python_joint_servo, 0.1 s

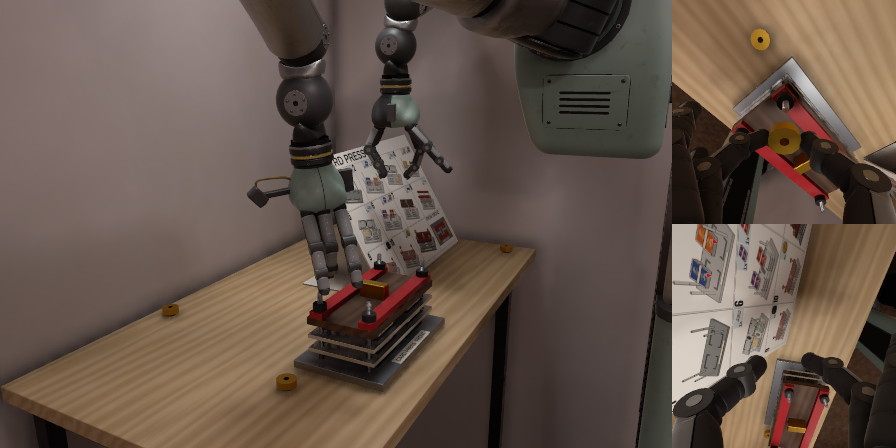R joints 116 32 -113 127 -71 13 -12, 412 -131 1040, 0 -1 -100, -97 -25 1, 31, tips 0 -25 145, 23 96 135, 0 23 147, -23 102 129. L joints 112 51 -125 133 -65 3 -58, 368 223 967, -7 -7 -100, 70 -71 0, 24, tips 0 22 145, 23 -78 145, 0 -19 146, -23 -78 145. Torso joints 794. Base. Camera -41 919 1250, 47 -84 -27, -87 -48 -2
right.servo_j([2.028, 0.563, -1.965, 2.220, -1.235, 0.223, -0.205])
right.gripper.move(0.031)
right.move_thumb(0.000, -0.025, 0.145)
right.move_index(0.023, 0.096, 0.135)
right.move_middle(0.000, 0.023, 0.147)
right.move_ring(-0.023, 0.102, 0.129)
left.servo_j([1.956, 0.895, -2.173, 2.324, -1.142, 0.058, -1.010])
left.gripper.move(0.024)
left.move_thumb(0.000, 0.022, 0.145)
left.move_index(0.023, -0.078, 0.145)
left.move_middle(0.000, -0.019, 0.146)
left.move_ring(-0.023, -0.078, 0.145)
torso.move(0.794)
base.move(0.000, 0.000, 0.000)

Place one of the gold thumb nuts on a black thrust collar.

right.servo_j([2.027, 0.563, -1.965, 2.218, -1.235, 0.224, -0.206])
right.move_index(0.023, 0.100, 0.132)
right.move_ring(-0.023, 0.102, 0.130)
left.servo_j([1.926, 0.889, -2.185, 2.292, -1.131, 0.039, -1.038])
left.gripper.move(0.009)
left.move_thumb(0.000, 0.016, 0.143)
left.move_middle(0.000, -0.010, 0.143)
